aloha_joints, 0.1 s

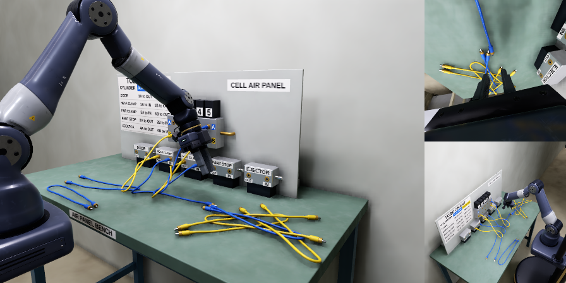R joints 8 43 83 -33 51 92, 554 -164 119, 7 -44 -90, 98 17 -1, 28. Torso joints 548. Base. Camera -146 -756 390, 76 62 -20, 63 -77 -1
[0.137, 0.750, 1.440, -0.575, 0.895, 1.610, 0.25, 0.548, 0.000, 0.000, 0.000]

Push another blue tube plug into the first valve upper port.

[0.145, 0.832, 1.464, -0.632, 0.802, 1.681, 0.25, 0.548, 0.000, 0.000, 0.000]
